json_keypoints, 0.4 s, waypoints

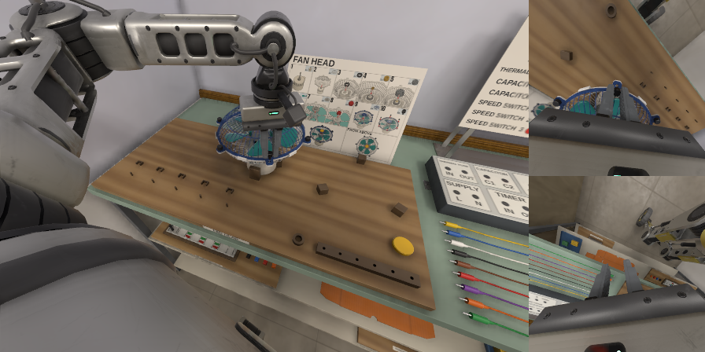R 209 -366 262, 1 -1 -100, -76 65 -1, 25. L 403 213 193, 0 0 -100, -66 75 0, 12. Base. Head 32 47. Camera 107 42 477, 58 36 -73, 53 -85 0
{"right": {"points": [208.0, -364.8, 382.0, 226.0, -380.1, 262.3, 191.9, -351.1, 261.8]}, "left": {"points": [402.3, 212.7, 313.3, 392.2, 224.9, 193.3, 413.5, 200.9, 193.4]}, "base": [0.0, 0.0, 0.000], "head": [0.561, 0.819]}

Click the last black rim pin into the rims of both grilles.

{"right": {"points": [208.0, -364.8, 382.0, 226.1, -380.1, 262.3, 192.0, -351.1, 261.8]}, "left": {"points": [403.7, 214.5, 306.3, 396.7, 221.7, 186.3, 410.0, 206.7, 186.3]}, "base": [-0.1, 0.0, 0.000]}
